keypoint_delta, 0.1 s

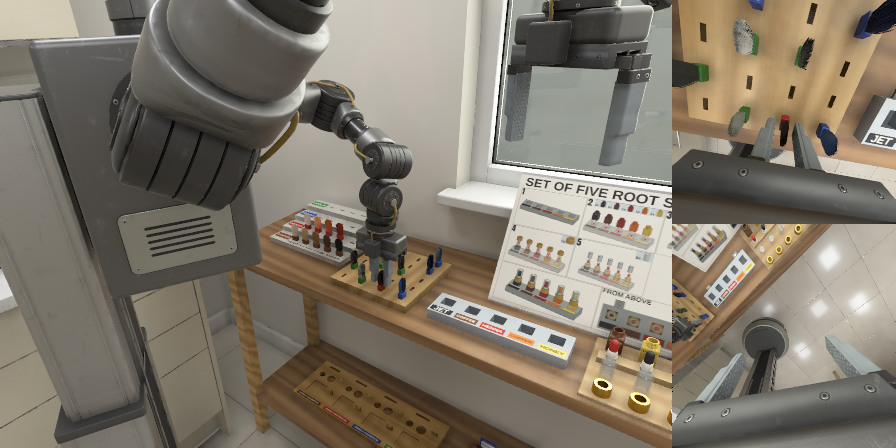R 227 113 436, 0 100 0, 38 0 -92, 110. L 77 533 856, -1 100 0, 76 1 -65, 25. Base. Camera 584, -2 41 91, 100 6 0

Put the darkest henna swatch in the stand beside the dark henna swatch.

R500500500 L499513500502499500502500500
